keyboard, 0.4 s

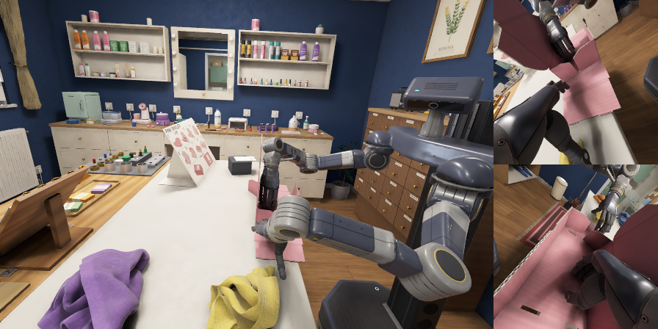R 122 433 830, 0 100 0, -11 0 -99, 36, tips 15 21 125, 21 73 126, 3 72 126, -12 73 122, -27 75 109. L 94 436 527, -1 100 7, 17 7 -98, 96, tips 15 37 106, 21 -130 107, 4 -130 108, -12 -131 104, -30 -123 86. Base. Camera 1251, 1 32 95, 100 -5 0

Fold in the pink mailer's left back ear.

R> index 0 -1 -1 L> d49 f5 s4 i2 q1 j1
